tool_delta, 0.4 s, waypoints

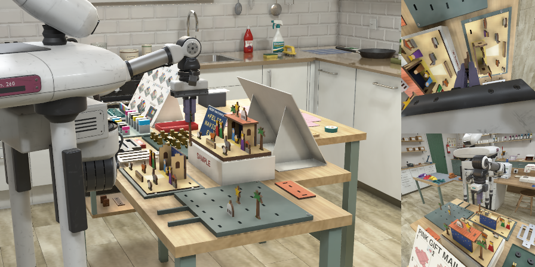R -39 424 1854, 0 100 -1, -93 0 -38, 6. Base. Camera 1483, 0 25 97, 100 1 0

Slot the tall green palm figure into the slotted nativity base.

R363525508500499500494 B500500500
